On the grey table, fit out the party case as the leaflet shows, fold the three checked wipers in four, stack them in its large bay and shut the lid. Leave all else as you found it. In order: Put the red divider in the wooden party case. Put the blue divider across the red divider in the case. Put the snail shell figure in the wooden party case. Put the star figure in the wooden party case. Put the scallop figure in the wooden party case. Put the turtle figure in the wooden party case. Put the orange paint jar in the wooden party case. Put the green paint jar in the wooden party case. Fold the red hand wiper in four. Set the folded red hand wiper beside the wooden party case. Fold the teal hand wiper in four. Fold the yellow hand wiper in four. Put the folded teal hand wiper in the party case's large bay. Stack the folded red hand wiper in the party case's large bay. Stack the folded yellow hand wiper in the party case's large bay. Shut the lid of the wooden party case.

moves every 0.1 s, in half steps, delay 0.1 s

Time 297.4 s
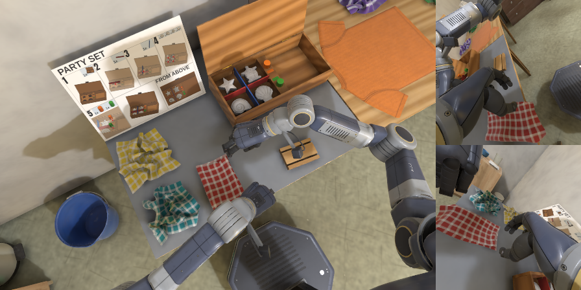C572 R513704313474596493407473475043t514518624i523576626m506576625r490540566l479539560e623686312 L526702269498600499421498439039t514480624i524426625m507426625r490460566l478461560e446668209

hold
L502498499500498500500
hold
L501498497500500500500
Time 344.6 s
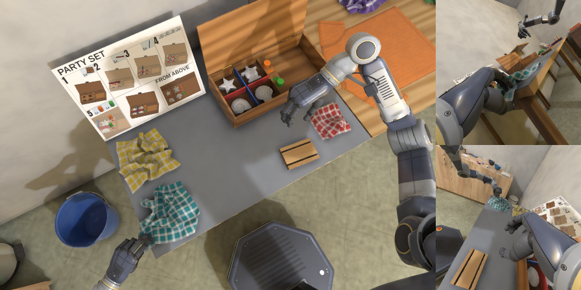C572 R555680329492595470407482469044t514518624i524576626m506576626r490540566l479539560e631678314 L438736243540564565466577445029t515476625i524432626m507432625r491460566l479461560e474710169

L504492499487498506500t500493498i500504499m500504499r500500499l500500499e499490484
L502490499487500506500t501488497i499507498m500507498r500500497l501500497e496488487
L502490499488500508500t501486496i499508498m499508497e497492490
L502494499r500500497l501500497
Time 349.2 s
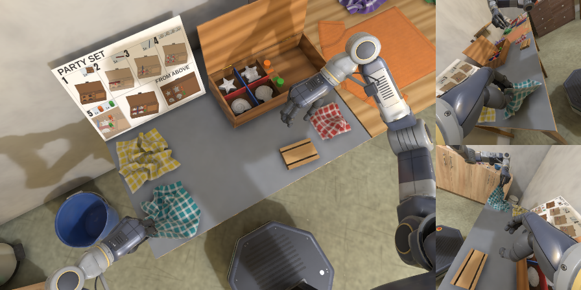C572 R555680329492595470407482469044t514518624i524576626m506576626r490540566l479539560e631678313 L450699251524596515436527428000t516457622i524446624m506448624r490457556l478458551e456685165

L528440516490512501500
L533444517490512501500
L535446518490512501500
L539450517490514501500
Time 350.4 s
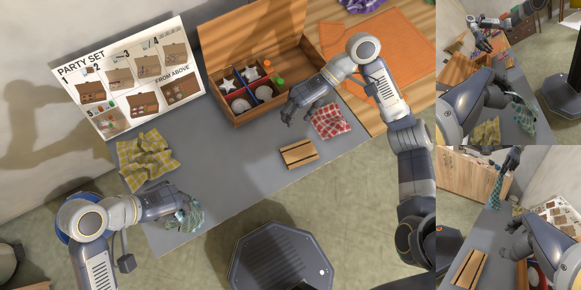C572 R555680329492595470407482469044t514518624i524576626m506576626r490540566l479539560e631678313 L476668262520597488416511447000t516457622i524446624m506448624r490457556l478458551e444658189

L552462517494514502500e500464546
L554466518494514502500e503464549
L557472520494514502500
L559478519497512503500
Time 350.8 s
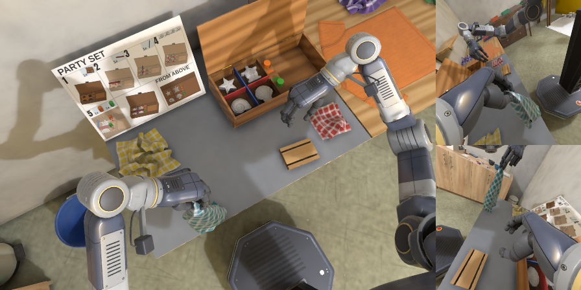C572 R555680329492595470407482469044t514518624i524576626m506576626r490540566l479539560e631678313 L487660266517597481411507455000t516457622i524446624m506448624r490457556l478458551e444650199

L559482521499512503500
L561486520499512503500e512476551
L563488520499512503500
L563490520499514503500
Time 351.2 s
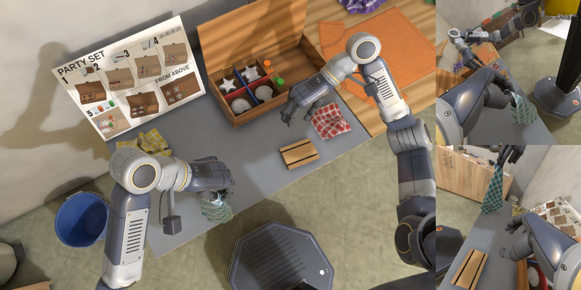C572 R555680329492595470407482469044t514518624i524576626m506576626r490540566l479539560e631678314 L500656271512597478407504464000t516457622i524446624m506448624r490457556l478458551e446645211

L563490520499514503500
L557492520499512503500e523480552
L549492516499508503500
R501498497 L537492509499506503500
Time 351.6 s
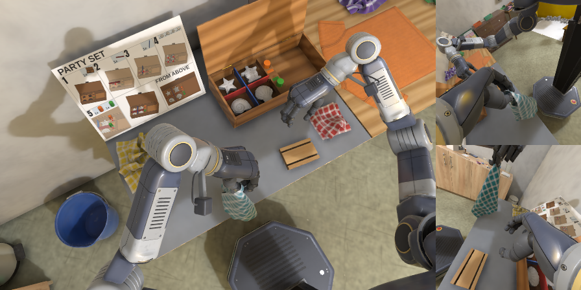C572 R555680329492595470407482469044t514518624i524576626m506576626r490540566l479539560e631678313 L513655276508597476404501473000t516457622i524446624m506448624r490457556l478458551e450641223

L527494506499506503500
L513498502
L504500499
hold
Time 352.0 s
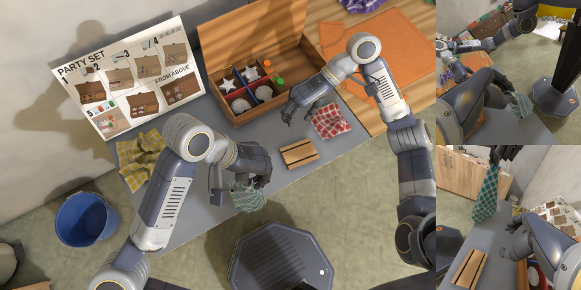C572 R555680329492595470407482469044t514518624i524576626m506576626r490540566l479539560e631678313 L518654278506597475403500476000t516457622i524446624m506448624r490457556l478458551e453639228

hold
hold
hold
hold
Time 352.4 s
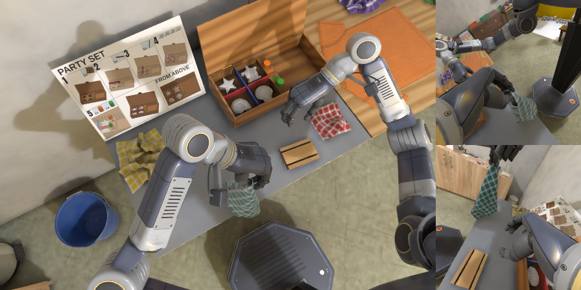C572 R555680329492595470407482469044t514518624i524576626m506576626r490540566l479539560e631678313 L518654277506597475403500476000t516457622i524446624m506448624r490457556l478458551e453639228

L499500496
hold
hold
hold
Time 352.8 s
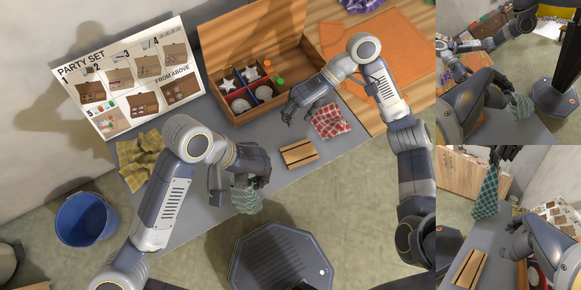C572 R555680329492595470407482469044t514518624i524576626m506576626r490540566l479539560e631679313 L517654277506597475403500476000t516457622i524446624m506448624r490457556l478458551e453639228

hold
hold
hold
hold
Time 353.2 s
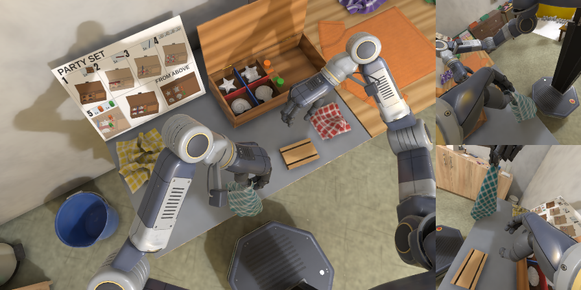C572 R555680329492595470407482469044t514518624i524576626m506576626r490540566l479539560e631679313 L517654277506597475403500476000t516457622i524446624m506448624r490457556l478458551e453639228

hold
hold
hold
hold
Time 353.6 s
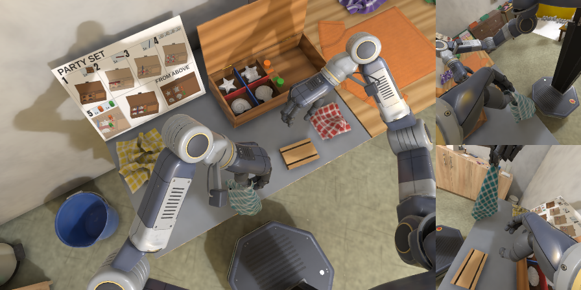C572 R555680329492595470407482469044t514518624i524576626m506576626r490540566l479539560e631679313 L517654277506597475403500476000t516457622i524446624m506448624r490457556l478458551e453639228

hold
hold
hold
hold
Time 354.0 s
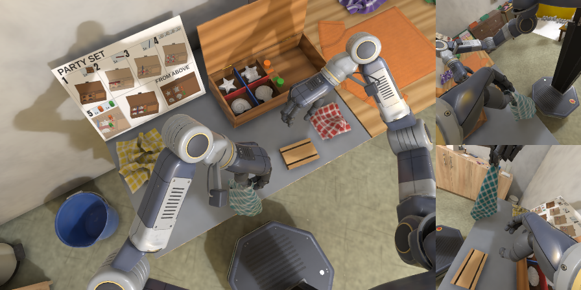C572 R555680329492595470407482469044t514518624i524576626m506576626r490540566l479539560e631679313 L517654277506597475403500476000t516457622i524446624m506448624r490457556l478458551e453639228

hold
hold
hold
hold
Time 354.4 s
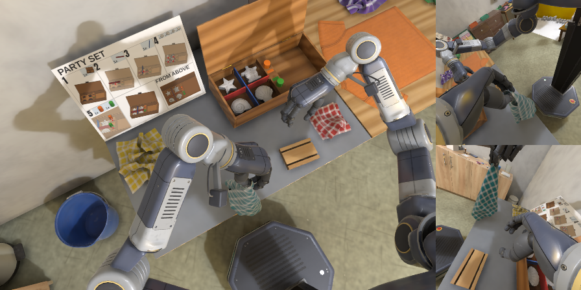C572 R555680329492595470407482469044t514518624i524576626m506576626r490540566l479539560e631679313 L517654277506597475403500476000t516457622i524446624m506448624r490457556l478458551e453639228

hold
hold
hold
hold
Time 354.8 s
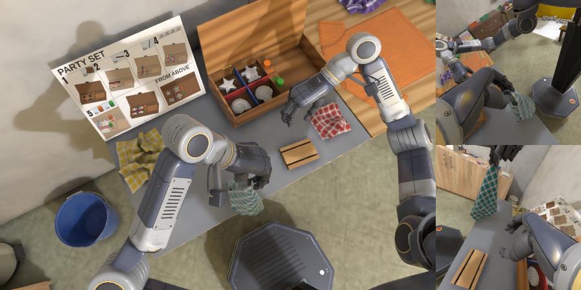C572 R555680329492595470407482469044t514518624i524576626m506576626r490540566l479539560e631679313 L517654277506597475403500476000t516457622i524446624m506448624r490457556l478458551e453639228

hold
hold
hold
hold
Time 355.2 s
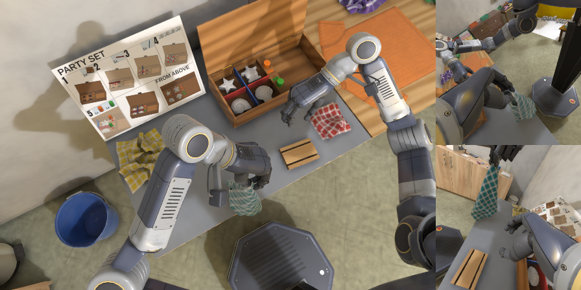C572 R555680329492595470407482469044t514518624i524576626m506576626r490540566l479539560e631679313 L517654277506597475403500476000t516457622i524446624m506448624r490457556l478458551e453639228

hold
hold
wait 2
L502498499500500506500
L504500501500500513500
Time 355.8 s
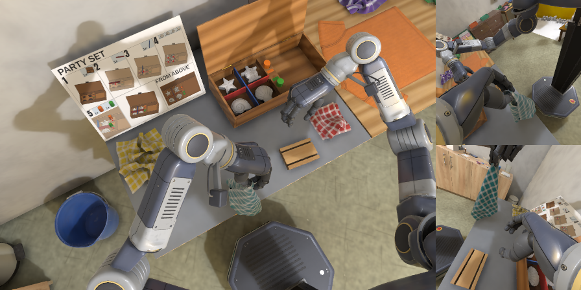C572 R555680329492595470407482469044t514518624i524576626m506576626r490540566l479539560e631679313 L517654277504597475403498476000t516457622i524446624m506448624r490457556l478458551e454638228

L509500501500502521500
L509500503502502527500
L511502503501502529500e525480532
L509502503501502529500e526486534
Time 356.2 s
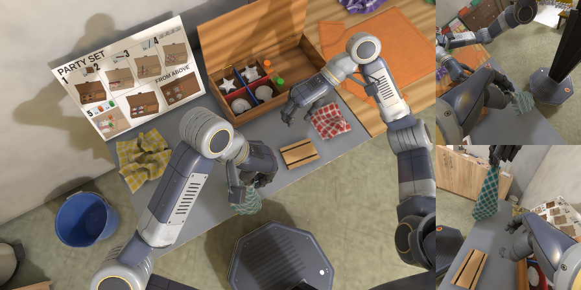C572 R555680329492595470407482469044t514518624i524576626m506576626r490540566l479539560e631678313 L518654278489596475404483477000t516457622i524446624m506448624r490457556l478458551e457633231

L509502503500502527500e527488533
L509502503500500527500e529488533
L509502503500502527500e529490531
L509502501501502523500e526492528
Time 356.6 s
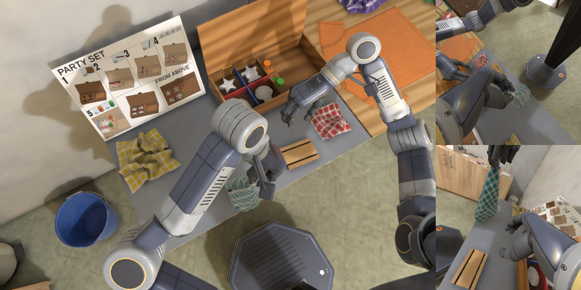C572 R555680329492595470407482469044t514518624i524576626m506576626r490540566l479539560e631678313 L520655280469592475409464478000t516456622i524446624m506448624r490457556l478458551e462630238

L506502500501502516500e520500523
L504502499502500512500
L501500497500500506500
hold
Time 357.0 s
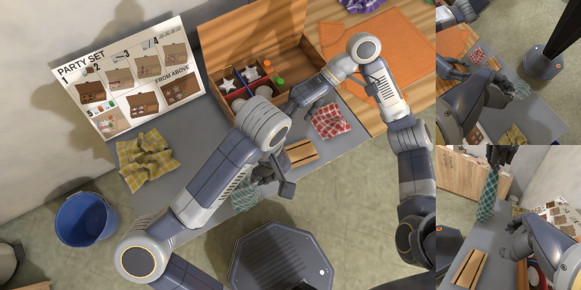C572 R555680329492595470407482469044t514518624i524576626m506576626r490540566l479539560e631678313 L520655280458588476414453479000t516456622i524446624m506448624r490457556l478458551e467629243

hold
hold
hold
hold
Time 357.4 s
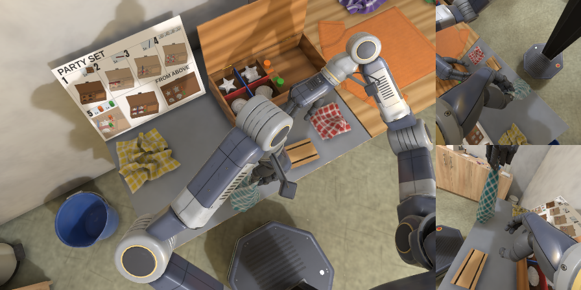C572 R555680329492595470407482469044t514518624i524576626m506576626r490540566l479539560e631678313 L520655280458587475414453479000t516456622i524446624m506448624r490457556l478458551e467629243

hold
hold
hold
hold
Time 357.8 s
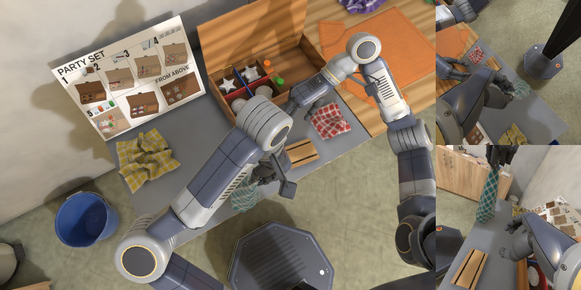C572 R555680329492595470407482469044t514518624i524576626m506576626r490540566l479539560e631678313 L520655280458587475414453479000t516456622i524446624m506448624r490457556l478458551e467629243

hold
hold
hold
hold
hold
